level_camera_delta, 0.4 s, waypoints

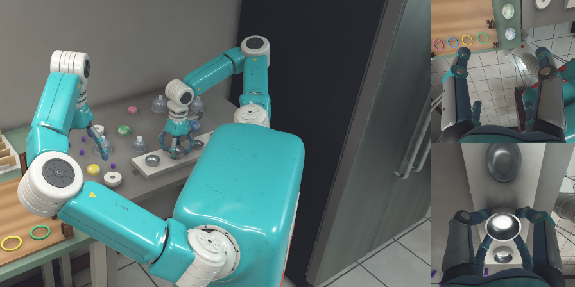R -37 986 1376, 0 100 0, -13 0 -99, 58, tips 0 -35 123, 35 0 123, 0 36 124, -36 0 123. L -260 723 979, 0 100 0, 27 0 96, 126, tips 0 73 123, 73 0 123, 0 -73 123, -73 0 123. Base. Camera 1023, 5 57 82, 100 -10 0

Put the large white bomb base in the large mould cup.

R487475489500500500517t500491500i509500500m500508500r492500500 L500500500 B500500500
